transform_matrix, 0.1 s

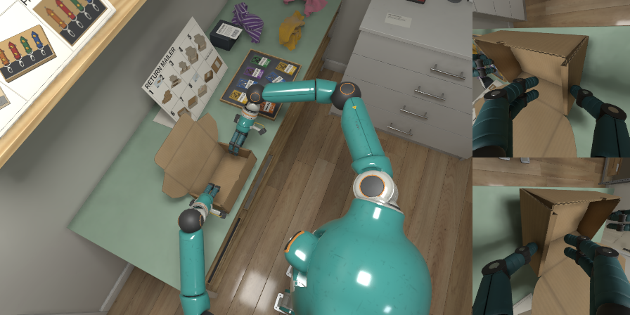R 505 -297 973, 9 59 -80, 1 81 59, 41, tips 0 -30 145, 12 28 147, -12 28 147. L 504 -81 973, 13 -59 -80, 3 81 -59, 49, tips 0 38 145, 12 -28 147, -12 -27 147. Base. Camera 218 178 2032, 23 -37 -90, -90 -43 -5
right matrix: -0.996 0.007 0.091 0.505 0.059 0.805 0.590 -0.297 -0.070 0.593 -0.802 0.973; gripper: 0.041; thumb: 0.000 -0.030 0.145; index: 0.012 0.028 0.147; middle: -0.012 0.028 0.147
left matrix: -0.992 0.026 0.125 0.504 -0.053 0.807 -0.589 -0.081 -0.116 -0.591 -0.799 0.973; gripper: 0.049; thumb: 0.000 0.038 0.145; index: 0.012 -0.028 0.147; middle: -0.012 -0.027 0.147
base: 0.000 0.000 0.000

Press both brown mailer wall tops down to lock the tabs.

right matrix: -0.996 0.007 0.090 0.505 0.059 0.805 0.591 -0.296 -0.068 0.594 -0.802 0.968; gripper: 0.023; thumb: 0.000 -0.023 0.144; index: 0.012 0.025 0.146; middle: -0.012 0.025 0.146
left matrix: -0.992 0.026 0.125 0.504 -0.053 0.806 -0.590 -0.082 -0.116 -0.591 -0.798 0.968; gripper: 0.031; thumb: 0.000 0.037 0.145; index: 0.012 -0.023 0.147; middle: -0.012 -0.022 0.147
